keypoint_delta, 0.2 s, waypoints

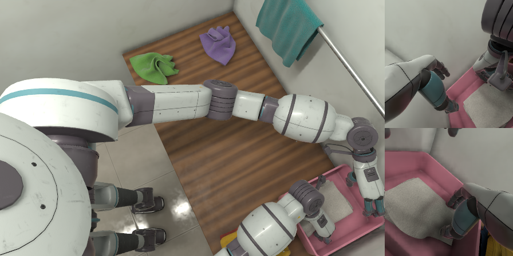R 456 1115 3, 2 100 0, 64 -2 -77, 71, tips 21 13 153, 30 104 154, 6 104 154. L 566 956 83, 25 93 -28, -22 33 92, 86, tips 21 -5 153, 30 -111 155, 6 -111 154. Base. Camera 1148, 0 94 33, 100 0 0

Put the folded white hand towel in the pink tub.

R498500502505500494495500506t500504500i500495501m499496501 L499501500499501504501498495t500500500i500500500m500500500 B500500500
